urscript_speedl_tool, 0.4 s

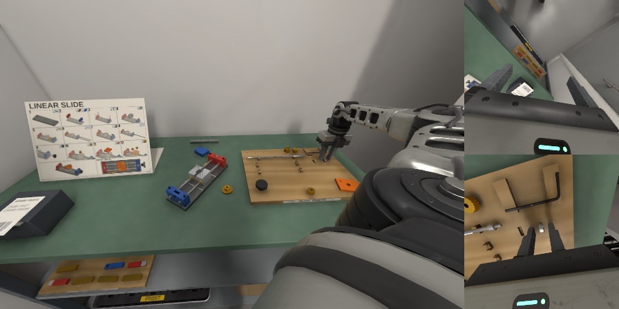R 404 404 536, 0 100 0, 100 0 7, 27. L -451 142 12, 0 100 0, -73 0 -68, 110. Base. Head -43 36. Camera 443, 0 59 81, 100 0 0

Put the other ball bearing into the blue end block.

speedl(in_tool([0.000, 0.000, 0.000, 0.00, 0.00, 0.00]), a=5) # right
rq_move(255) # right
speedl(in_tool([0.000, 0.000, 0.000, 0.00, 0.00, 0.00]), a=5) # left
rq_move(0) # left
set_base([0.000, 0.000, 0.000])
set_head([0.00, 0.00])
